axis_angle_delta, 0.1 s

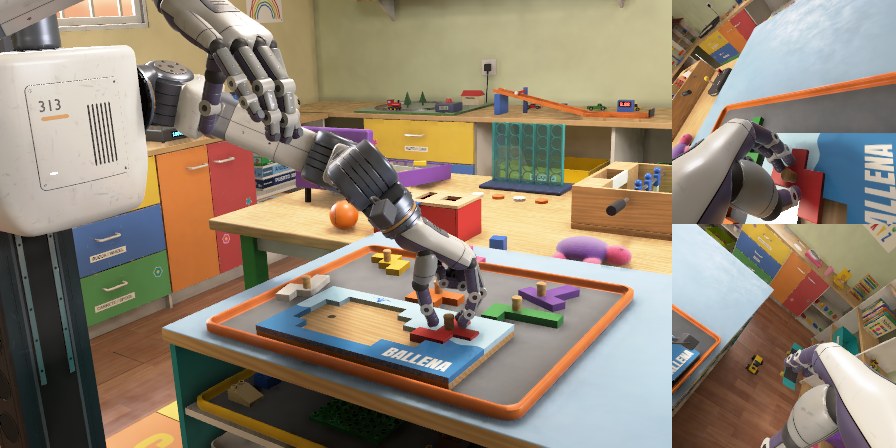R 609 -123 338, 0 0 -100, 100 0 0, 96, tips 15 -12 123, 21 106 124, 4 106 125, -13 107 122, -28 104 102. L 681 151 46, 0 0 -100, -79 -61 0, 23, tips 15 -28 125, 24 -65 126, 7 -65 126, -10 -42 63, -22 -40 56. Camera 1130 -653 431, -59 76 -26, 80 60 -6

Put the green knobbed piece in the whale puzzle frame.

right position: 0.0 0.0 0.0
left position: 0.0 0.0 1.2; gripper: 2.2; thumb: 0.0 0.0 0.0; index: 0.0 0.0 0.0; middle: 0.0 0.0 0.0; ring: 0.0 0.0 0.1; little: 0.0 0.0 0.2
